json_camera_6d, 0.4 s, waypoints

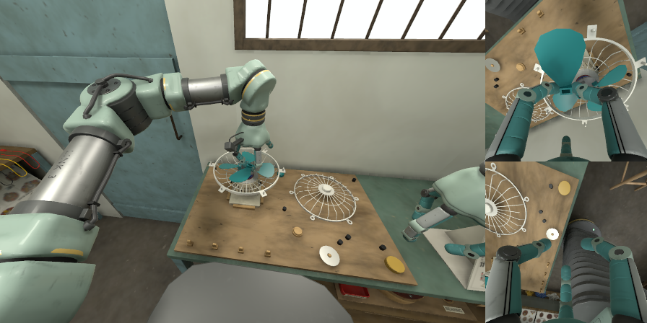R 357 137 312, 1 76 65, -34 61 -72, 54, tips 0 -35 146, 31 18 146, -31 18 147. L 27 9 513, 0 76 65, -98 -12 14, 80, tips 0 17 146, 14 -10 147, -95 -55 130. Base. Camera 594, 0 -77 -64
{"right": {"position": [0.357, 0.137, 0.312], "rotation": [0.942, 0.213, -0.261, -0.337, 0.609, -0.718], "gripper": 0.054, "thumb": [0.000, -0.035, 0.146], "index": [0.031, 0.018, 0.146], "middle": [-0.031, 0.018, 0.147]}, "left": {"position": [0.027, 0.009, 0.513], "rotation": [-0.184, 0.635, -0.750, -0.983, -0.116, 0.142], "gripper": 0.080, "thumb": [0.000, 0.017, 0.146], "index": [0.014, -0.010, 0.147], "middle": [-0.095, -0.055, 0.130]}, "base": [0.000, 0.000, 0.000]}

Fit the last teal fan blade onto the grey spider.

{"right": {"position": [0.357, 0.137, 0.312], "rotation": [0.942, 0.213, -0.261, -0.337, 0.609, -0.718], "gripper": 0.055, "thumb": [0.000, -0.035, 0.146], "index": [0.031, 0.018, 0.146], "middle": [-0.031, 0.018, 0.147]}, "left": {"position": [0.011, 0.011, 0.586], "rotation": [0.371, 0.593, -0.715, -0.929, 0.228, -0.293], "gripper": 0.065, "thumb": [0.000, 0.011, 0.144], "index": [0.007, -0.003, 0.143], "middle": [-0.095, -0.055, 0.130]}, "base": [0.000, 0.000, 0.000]}
